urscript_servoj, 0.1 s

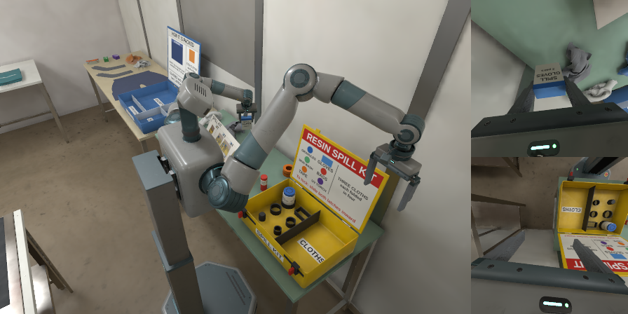R joints 137 -10 119 94 43 74 116, 541 -478 1346, 0 0 -100, 0 100 0, 128. L joints 96 64 -119 87 -113 67 -84, 641 628 1015, 19 38 -90, -90 44 -1, 69. Torso joints 857. Base. Camera -215 -876 2094, 35 70 -63, 88 -48 -4
servoj([2.3932, -0.1785, 2.0834, 1.6405, 0.7522, 1.2971, 2.0179]) # right
rq_move(0) # right
servoj([1.6819, 1.1143, -2.0730, 1.5150, -1.9757, 1.1677, -1.4618]) # left
rq_move(117) # left
set_torso([0.857])
set_base([0.000, 0.000, 0.0000])

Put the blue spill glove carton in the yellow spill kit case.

servoj([2.3949, -0.1781, 2.0818, 1.6360, 0.7500, 1.3019, 2.0200]) # right
servoj([1.7605, 1.1257, -2.0755, 1.6631, -1.9794, 1.2596, -1.4311]) # left
rq_move(122) # left
set_torso([0.855])
set_base([0.000, 0.000, 0.0002])
